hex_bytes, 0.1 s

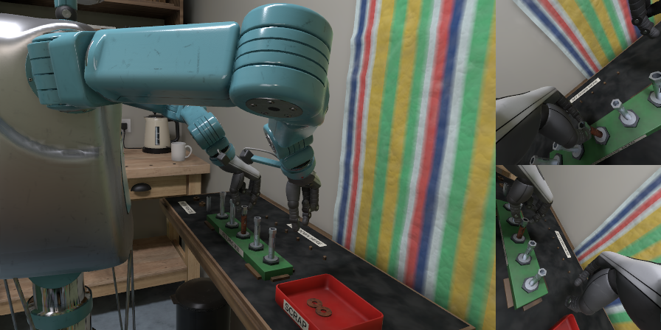R 122 276 737, 1 100 0, 57 -1 82, 13, tips 15 27 125, 15 67 126, 7 43 74. L 4 305 915, 0 100 0, -84 0 -54, 8, tips 16 -30 124, 15 -62 125, 7 -45 63. Base. Camera 422, 1 21 98, 100 -4 0

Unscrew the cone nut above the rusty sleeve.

800800800800800800DBA8008008008008008008008008008048057FE8037FBA85E208008008008037EF80080080D813800800800
